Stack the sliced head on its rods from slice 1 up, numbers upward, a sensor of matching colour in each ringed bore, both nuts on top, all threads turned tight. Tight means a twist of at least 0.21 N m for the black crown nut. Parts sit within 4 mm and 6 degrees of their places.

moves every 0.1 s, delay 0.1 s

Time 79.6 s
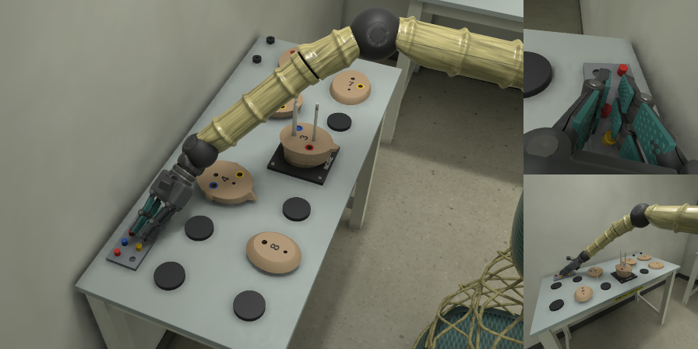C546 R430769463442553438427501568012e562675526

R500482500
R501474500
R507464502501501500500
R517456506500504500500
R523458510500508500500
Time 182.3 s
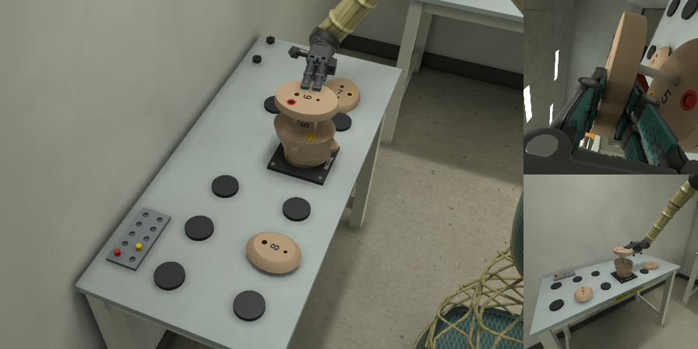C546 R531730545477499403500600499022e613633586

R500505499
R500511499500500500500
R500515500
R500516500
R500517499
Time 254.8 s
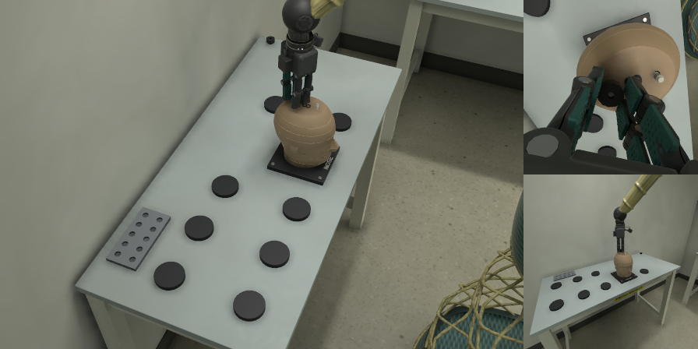C546 R522728536500600499554499416027e616596543

R499499499500499500507
R500500500
hold
R501500499500493500500
R500500499500473500500
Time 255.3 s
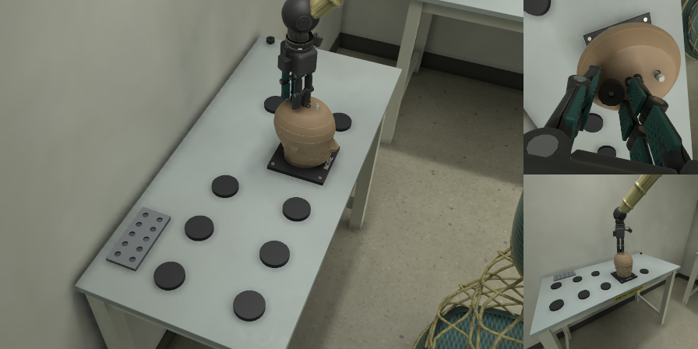C546 R522727536500600499554499416034e616596543

R500500500500455500500
R500500501500448500500e506516537
R501500500500447500500
R501500498500447500500
R500500499500447500500
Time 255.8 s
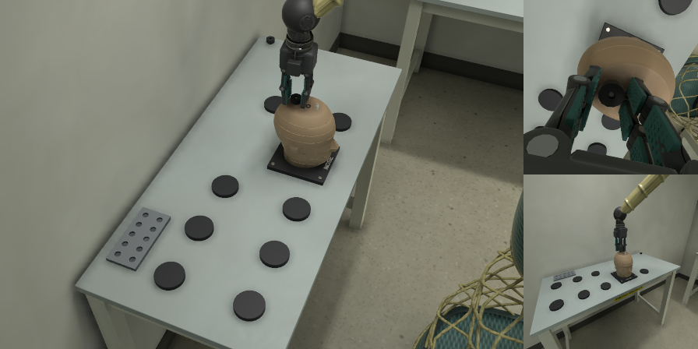C546 R522727536500600499598499480034e619603560

R500500501500447500500
R500500501500448500500
R500500499500448500500e502521525
R500500499500447500500
R500500500500447500500
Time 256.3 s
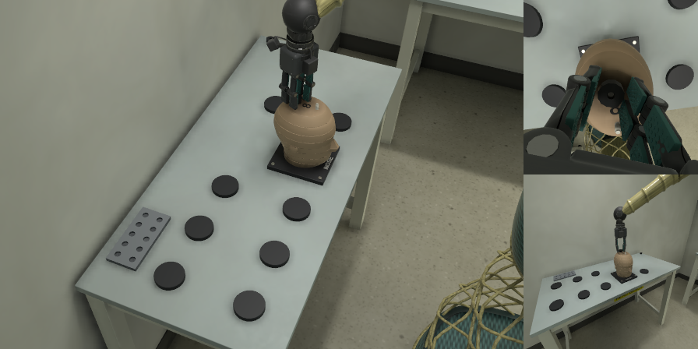C546 R522727536500600500560500580034e621618580

R501501501500447499500
R500500500500447499500
R500500499500447500500
R500500499499447500500
R500500499499447500500
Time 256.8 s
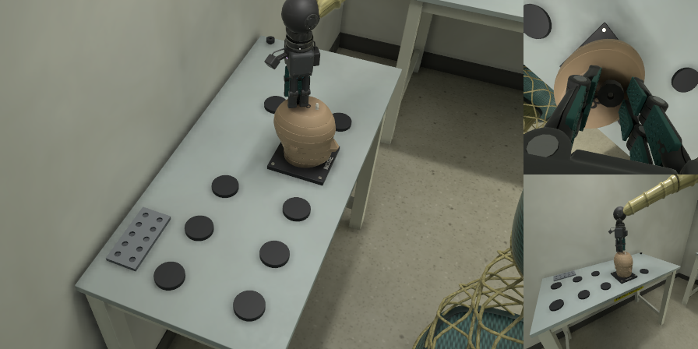C546 R522727536501600500463500593034e621630591

R500500500500448500500
R500500500500448500500
R500500499500448500500
R500500500500449500500
R500501499500450500500
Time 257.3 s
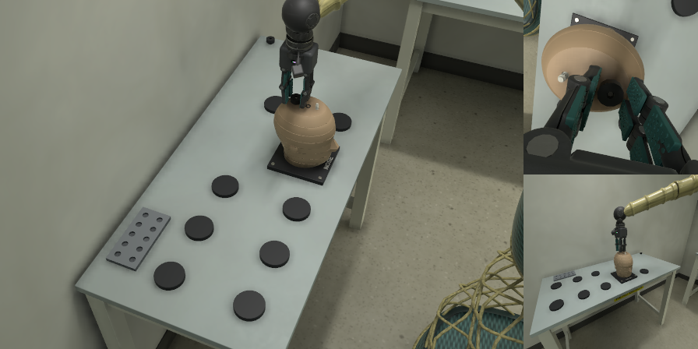C546 R522727537501600500402501518034e621640597

R499500499500450500500
R500500499500450500500
R500499500500449500500
R500500499500450500500
R500500499500450500500
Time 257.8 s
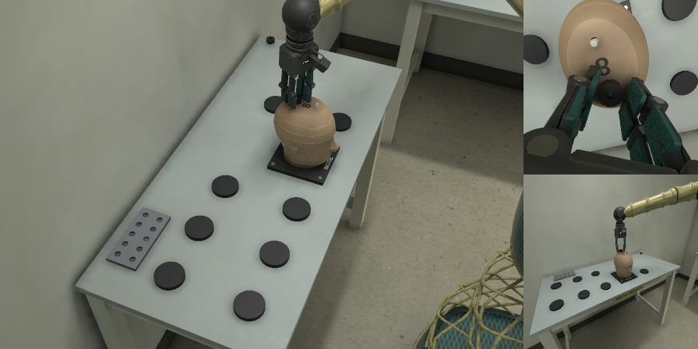C546 R522727537501600499423500436034e621646600

R500501499500449500500
R500500499500450500500
R500500499500450500500
R500500499500450500500
R500500500500463500500
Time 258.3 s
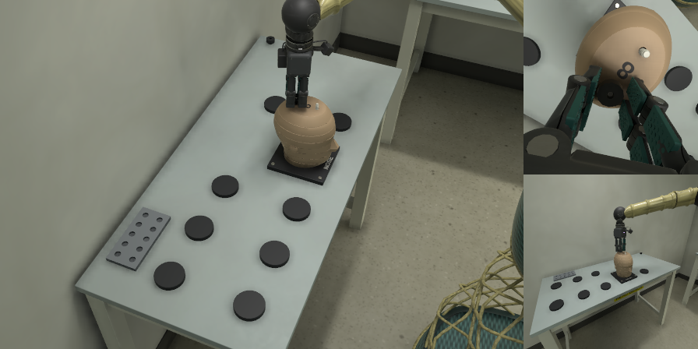C546 R522727537501600499510499400034e620653603

R500500500500484500500
hold
hold
R500499499500500500466
hold
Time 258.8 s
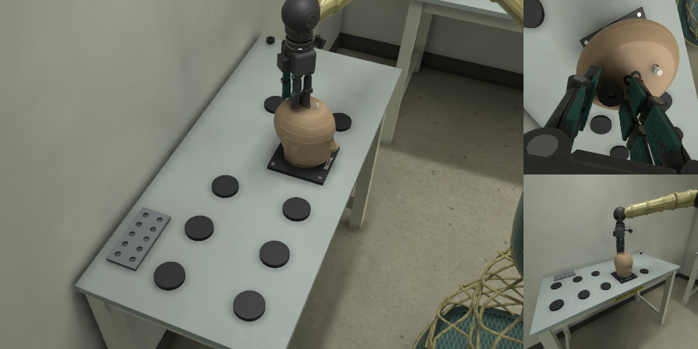C546 R522727537501600499542499409034e620655603

hold
hold
R500500499500505500500
R500500499500524500500
R500500499500542500500
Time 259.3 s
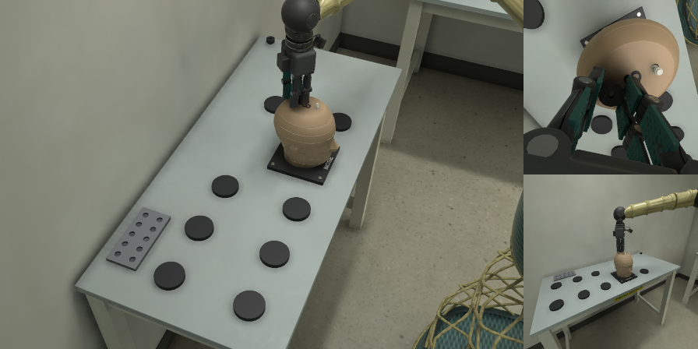C546 R522727537501600499534499406026e620653603

R500500499500549500500
R500500499500550500500
R500500499500551500500
R500500499500551500500
R500500499500550500500
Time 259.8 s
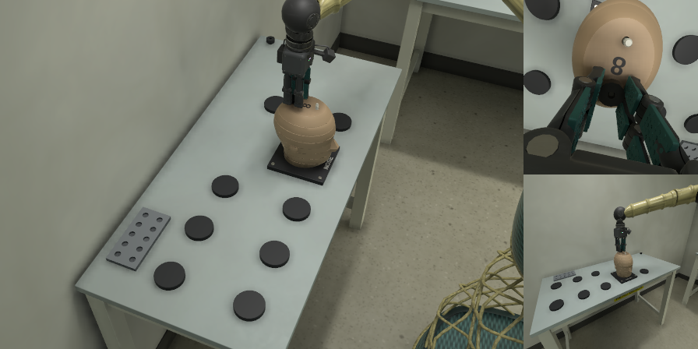C546 R522727537500600499444500417026e621647600

R500500499500550500500
R500500499500551500500
R500500498500551500500
R500500498500550500500
R499500499500550500500
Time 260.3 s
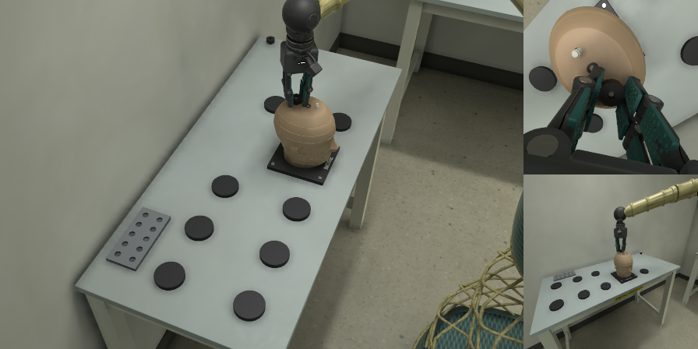C546 R522727537500600500400500491026e621641598

R499500499500551500500
R499500499500552500500
R499500499500553500500
R499500499500553500500
R499500499500553500500
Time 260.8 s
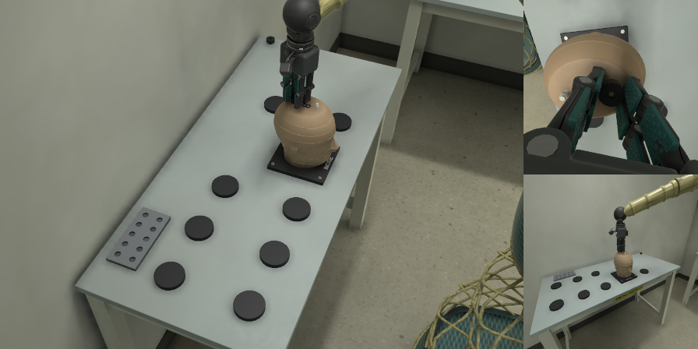C546 R523727537500600500438501578026e621632592

R499500499500553500500
R499500499500553500500
R499500499500553500500
R499500499500553500500e499477478
R499500499500553500500
